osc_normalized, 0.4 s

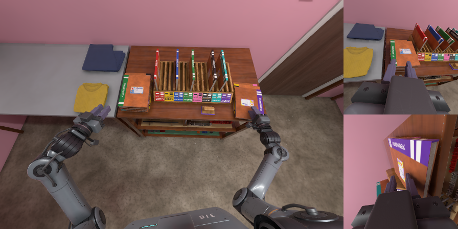R 452 -558 63, 92 -13 -36, -36 5 -93, 28. L 495 273 255, 83 -34 -44, -37 -93 1, 28. Base. Camera 215 -8 789, 36 -5 -93, -14 -99 0

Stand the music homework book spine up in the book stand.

[-0.312, -0.083, 0.071, -0.010, -0.089, 0.004, 0.41, 0.000, 0.000, 0.000, 0.000, 0.000, 0.000, 0.41, 0.000, 0.000, 0.000]
